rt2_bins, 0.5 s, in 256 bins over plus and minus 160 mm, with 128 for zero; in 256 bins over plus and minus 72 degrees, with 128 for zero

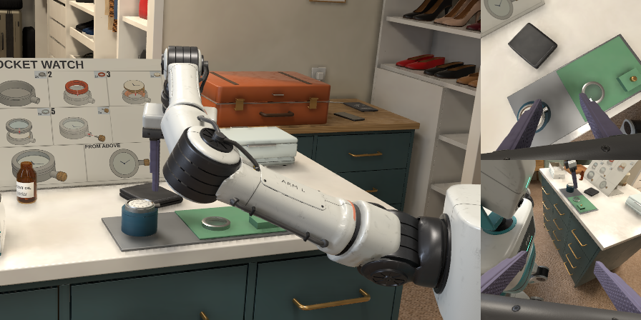R 275 -154 290, -2 75 -66, 100 0 -3, 128. L 328 614 96, 34 6 -94, 15 -99 -1, 70. Base. Camera -938 374 527, 96 9 -28, 12 -99 7

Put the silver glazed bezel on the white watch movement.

0 128 128 128 128 128 128 0 146 83 116 128 128 178 115 128 128 128
